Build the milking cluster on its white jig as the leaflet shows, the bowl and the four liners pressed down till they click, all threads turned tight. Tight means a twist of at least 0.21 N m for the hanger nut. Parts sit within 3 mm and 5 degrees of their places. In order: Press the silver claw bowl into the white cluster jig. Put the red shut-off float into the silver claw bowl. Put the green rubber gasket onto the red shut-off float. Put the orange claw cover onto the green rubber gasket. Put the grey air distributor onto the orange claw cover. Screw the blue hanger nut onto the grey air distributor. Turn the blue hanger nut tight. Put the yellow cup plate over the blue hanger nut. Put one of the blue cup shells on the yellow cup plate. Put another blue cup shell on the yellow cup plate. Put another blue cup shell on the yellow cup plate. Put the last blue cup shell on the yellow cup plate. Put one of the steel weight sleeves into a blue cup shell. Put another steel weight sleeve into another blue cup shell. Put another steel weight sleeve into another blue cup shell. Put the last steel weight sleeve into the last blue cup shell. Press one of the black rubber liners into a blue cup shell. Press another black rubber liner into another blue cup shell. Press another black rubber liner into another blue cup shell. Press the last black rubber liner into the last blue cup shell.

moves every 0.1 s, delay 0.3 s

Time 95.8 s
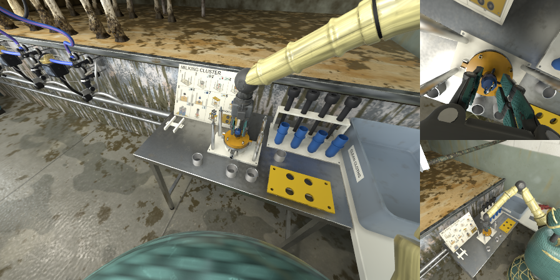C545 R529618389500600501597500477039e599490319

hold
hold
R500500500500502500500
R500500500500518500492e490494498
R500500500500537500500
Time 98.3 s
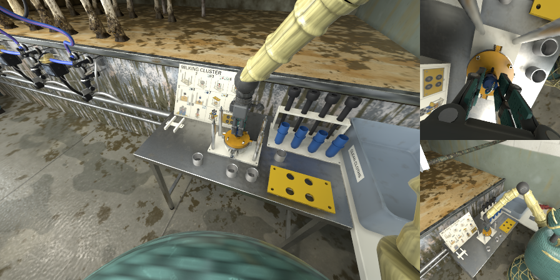C545 R529618389500600500460500408029e563473313

R500499499500500499540
R499500499500500500520
R500500500
hold
hold
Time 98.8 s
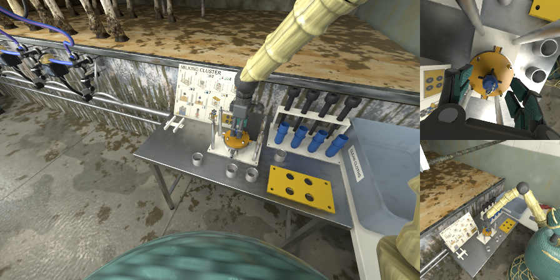C545 R529618389501600500460501408086e563472313

hold
hold
R500490500
R500478499
R501464497499497501500e517487481
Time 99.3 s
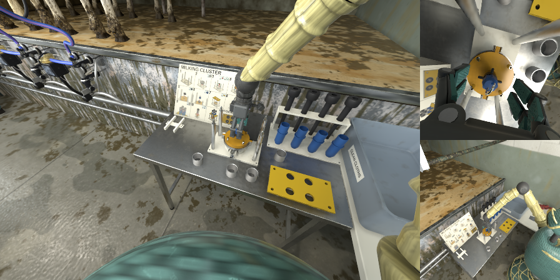C545 R529618389500600500459500409087e563472313

R504456495498494503500e530487477
R513457488498491504500e541487472
R522463478498490505500
R528474469498489506500
R533484464498489506500
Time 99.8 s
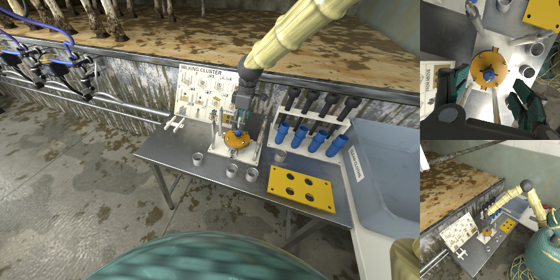C545 R531602387497600499465498406087e574466302

R536494463498489506500e558504468
R536499462498489506500e560509469
R536504462498489506500e557513469
R536507462498489506500e554515468
R535510462499489506500e553519468
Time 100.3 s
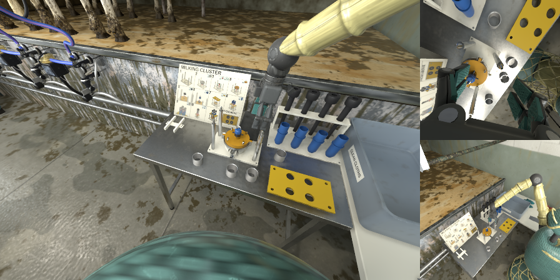C545 R547592370487599495485494401087e603465284

R535513463499489506500e551522468
R534517464499489506500e549526469
R533521465499489506500e547529471
R530526467500489506500e544532474
R528532470500489506500e541535478
